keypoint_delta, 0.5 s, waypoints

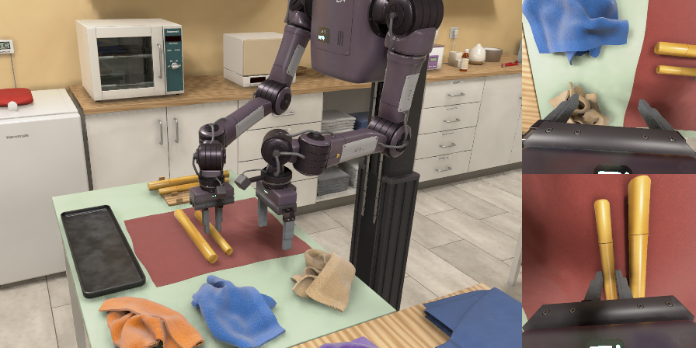R -119 656 1223, 0 100 0, -90 0 -44, 23. L 43 561 1028, 0 100 0, -45 0 90, 110. Base. Camera 1482, 1 38 93, 100 -2 0

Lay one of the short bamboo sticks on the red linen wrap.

R500500501514500506487500493 L500500500500500500500500500 B500500500
